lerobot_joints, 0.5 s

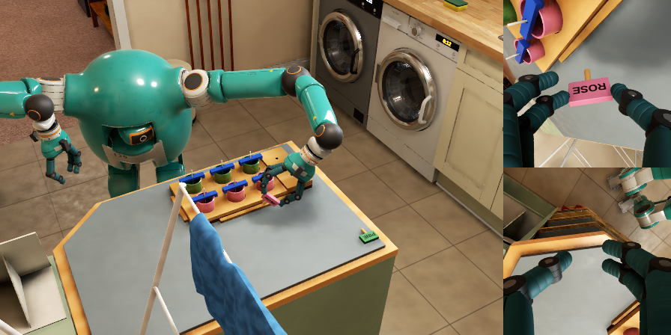R joints 139 79 -83 126 121 -87 -74, 379 -154 149, -6 6 -100, -86 50 9, 31, tips 0 -25 146, 12 24 147, -12 23 147. L joints 93 102 -65 75 -39 90 65, 496 430 115, 1 -62 -78, 38 73 -57, 48, tips 0 34 147, 12 -37 146, -12 -26 147. Torso joints 341. Base. Camera 1636 279 1120, -78 6 -62, 9 100 -2
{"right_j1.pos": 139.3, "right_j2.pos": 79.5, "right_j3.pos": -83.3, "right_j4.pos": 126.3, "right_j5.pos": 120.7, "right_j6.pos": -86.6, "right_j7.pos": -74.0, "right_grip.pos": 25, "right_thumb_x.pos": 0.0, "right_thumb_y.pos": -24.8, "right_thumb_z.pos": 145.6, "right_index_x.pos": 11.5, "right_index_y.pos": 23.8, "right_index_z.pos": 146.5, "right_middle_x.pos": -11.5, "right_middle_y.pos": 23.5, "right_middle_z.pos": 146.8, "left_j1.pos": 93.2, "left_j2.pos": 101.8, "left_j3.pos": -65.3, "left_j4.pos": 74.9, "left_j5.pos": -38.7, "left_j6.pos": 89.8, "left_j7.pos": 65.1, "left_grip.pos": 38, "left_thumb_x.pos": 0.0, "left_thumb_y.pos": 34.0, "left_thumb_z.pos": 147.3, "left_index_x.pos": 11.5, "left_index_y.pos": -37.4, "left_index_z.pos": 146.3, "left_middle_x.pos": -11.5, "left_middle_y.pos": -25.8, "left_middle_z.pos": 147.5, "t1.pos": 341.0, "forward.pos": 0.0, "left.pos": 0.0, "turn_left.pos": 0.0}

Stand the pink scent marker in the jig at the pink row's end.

{"right_j1.pos": 139.3, "right_j2.pos": 79.5, "right_j3.pos": -83.3, "right_j4.pos": 126.3, "right_j5.pos": 120.7, "right_j6.pos": -86.6, "right_j7.pos": -73.9, "right_grip.pos": 25, "right_thumb_x.pos": 0.0, "right_thumb_y.pos": -25.4, "right_thumb_z.pos": 145.8, "right_index_x.pos": 11.5, "right_index_y.pos": 24.0, "right_index_z.pos": 146.5, "right_middle_x.pos": -11.5, "right_middle_y.pos": 23.7, "right_middle_z.pos": 146.7, "left_j1.pos": 91.9, "left_j2.pos": 103.8, "left_j3.pos": -61.7, "left_j4.pos": 78.0, "left_j5.pos": -45.8, "left_j6.pos": 96.3, "left_j7.pos": 31.9, "left_grip.pos": 27, "left_thumb_x.pos": 0.0, "left_thumb_y.pos": 28.5, "left_thumb_z.pos": 146.1, "left_index_x.pos": 11.5, "left_index_y.pos": -37.1, "left_index_z.pos": 146.3, "left_middle_x.pos": -11.5, "left_middle_y.pos": -17.8, "left_middle_z.pos": 145.6, "t1.pos": 341.0, "forward.pos": 0.0, "left.pos": 0.0, "turn_left.pos": 0.0}
